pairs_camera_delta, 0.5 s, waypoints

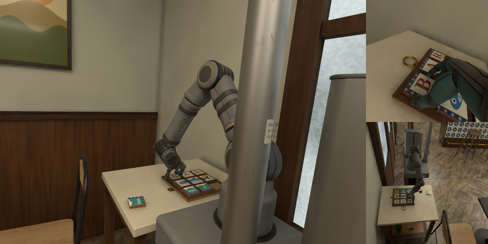R -40 239 916, -32 79 52, 84 -2 54, 35, tips 13 7 104, 12 72 105, 6 37 53. Base. Camera 405, 8 -99 -15

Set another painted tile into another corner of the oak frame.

position x=-3 y=-17 z=-10 rotation rx=-0.3 ry=+0.3 rz=-0.2 grip=+5 thumb thumb_x=+0 thumb_y=-3 thumb_z=+0 index index_x=+0 index_y=+3 index_z=+0 middle middle_x=+0 middle_y=+0 middle_z=+2 | base forward=+0 left=+0 turn_left=+0.0
